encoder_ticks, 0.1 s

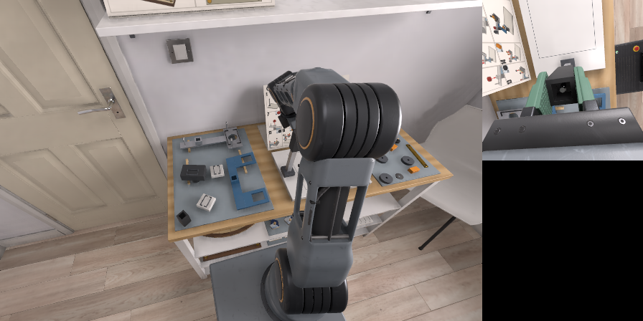R joints 13 16 103 -32 59 94, 480 -187 266, -1 -46 -89, -100 2 0, 32. Torso joints 494. Base. Head -15 50. Camera 14 147 737, 62 -17 -77, -26 -97 0
2201,2235,3221,1684,2716,3123,32,494,0,0,2048,1878,2616

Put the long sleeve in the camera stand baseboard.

2164,2263,3260,1542,2705,3264,30,494,0,0,2048,1879,2616
